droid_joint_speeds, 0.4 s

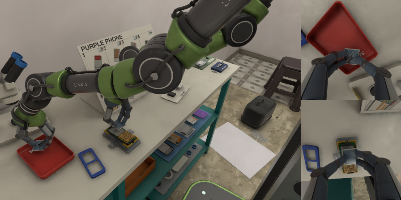R joints -42 26 54 32 -52 124, 480 204 70, 0 -1 -100, -10 -99 1, 21, tips 0 -19 144, 12 19 146, -12 19 146. L joints 17 27 47 -23 -39 -144, 640 418 46, 0 0 -100, 78 63 0, 21, tips 0 19 144, 12 -19 146, -12 -19 146. Torso joints 795. Base. Camera 83 646 612, 41 -69 -60, -84 -55 5

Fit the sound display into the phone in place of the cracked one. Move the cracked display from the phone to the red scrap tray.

[-0.01, 0.08, -0.23, 0.07, 0.13, -0.10, 0.95, 0.000, 0.000, 0.000, 0.000, 0.000, 0.000, 0.000, 0.000, 0.000, 0.00, 0.00, 0.00, 0.00, 0.00, 0.00, 0.95, 0.000, 0.000, 0.000, 0.000, 0.000, 0.000, 0.000, 0.000, 0.000, 0.000, 0.000, 0.000, 0.000]
